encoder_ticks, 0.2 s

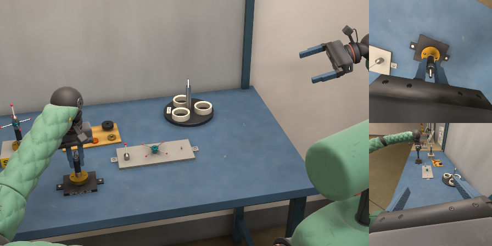R joints 50 38 -5 112 -74 83 -35, 710 -253 1141, 22 93 -28, 95 -15 26, 110. L joints 99 70 -86 103 -84 101 -146, 724 502 947, -1 0 -100, -2 100 0, 19. Torso joints 475. Camera -530 570 1863, 80 -26 -54, -32 -95 -1
2618,2479,1996,3321,1206,2994,1650,110,3172,2844,1069,3215,1088,3201,389,19,475

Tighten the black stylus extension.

2618,2479,1996,3321,1206,2994,1650,110,3172,2844,1070,3215,1087,3200,388,42,475
